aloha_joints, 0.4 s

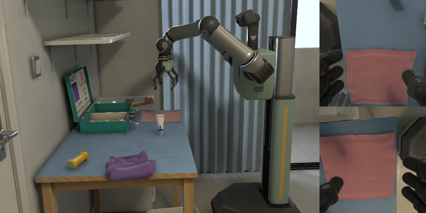R joints 136 27 -125 98 -75 38 -27, 536 -188 986, -1 0 -100, -100 0 1, 79, tips 0 -49 145, 23 47 147, 0 48 146, -23 47 147. L joints 134 7 -123 82 -72 46 -26, 565 59 1002, 0 1 -100, 100 -9 0, 79, tips 0 49 145, 23 -47 147, 0 -47 147, -23 -47 147. Torso joints 588. Base. Camera 582 1935 1352, 1 -97 -24, -100 0 -3
[2.337, 0.130, -2.153, 1.438, -1.250, 0.803, -0.456, 0.62, 0.000, 0.049, 0.145, 0.023, -0.047, 0.147, 0.000, -0.047, 0.147, -0.023, -0.047, 0.147, 2.374, 0.478, -2.174, 1.704, -1.310, 0.669, -0.475, 0.63, 0.000, -0.049, 0.145, 0.023, 0.047, 0.147, 0.000, 0.048, 0.146, -0.023, 0.047, 0.147, 0.588, 0.000, 0.000, 0.000]

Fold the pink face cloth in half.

[2.336, 0.133, -2.154, 1.439, -1.249, 0.802, -0.457, 0.63, 0.000, 0.049, 0.145, 0.023, -0.047, 0.147, 0.000, -0.048, 0.147, -0.023, -0.047, 0.147, 2.374, 0.474, -2.173, 1.702, -1.310, 0.669, -0.474, 0.63, 0.000, -0.050, 0.145, 0.023, 0.047, 0.146, 0.000, 0.048, 0.146, -0.023, 0.048, 0.146, 0.588, 0.001, -0.069, 0.000]
